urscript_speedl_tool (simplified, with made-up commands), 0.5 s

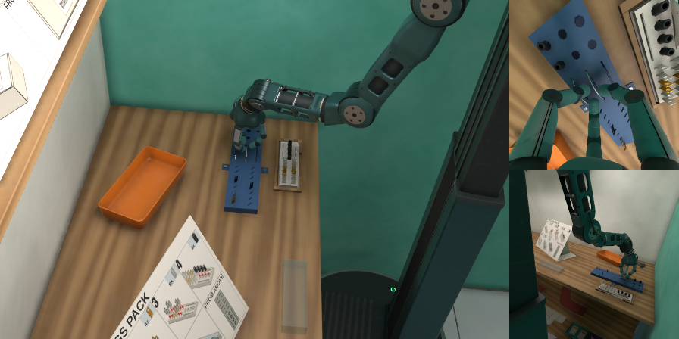R 52 1240 1364, 0 100 0, 45 0 -89, 15, tips 0 -16 152, 14 8 152, -14 8 152. Base. Camera 1292, 4 70 71, 100 -6 0

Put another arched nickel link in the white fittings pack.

speedl(in_tool([0.000, 0.002, 0.022, 0.00, 0.00, 0.00]), a=5)
rq_move(230)
set_thumb([0.000, 0.003, 0.000])
set_index([-0.003, -0.001, -0.001])
set_middle([0.003, -0.001, 0.000])
set_base([0.000, 0.000, 0.000])
